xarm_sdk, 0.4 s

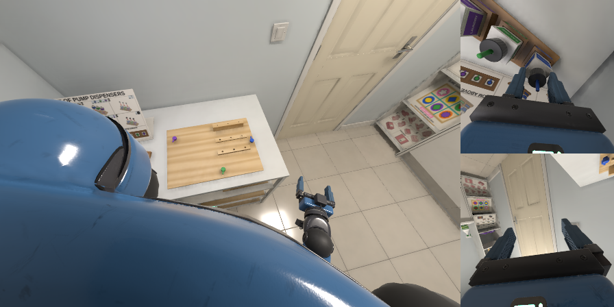R 392 -202 225, 94 4 -34, -4 100 0, 94. L 187 829 125, -1 -1 -100, -75 66 0, 45. Base. Camera 90 27 817, 44 19 -88, 40 -92 0
right.set_servo_cartesian([391.7, -202.5, 224.6, -179.9, 69.9, -177.8])
right.set_gripper_position(850)
left.set_servo_cartesian([186.8, 828.9, 125.5, 179.9, -0.6, -131.2])
left.set_gripper_position(411)
base.move(0.0, 0.0, 0.0)

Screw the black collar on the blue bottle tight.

right.set_servo_cartesian([391.9, -202.6, 224.5, -179.9, 69.9, -177.8])
left.set_servo_cartesian([186.9, 829.0, 125.8, 179.9, -0.6, -82.8])
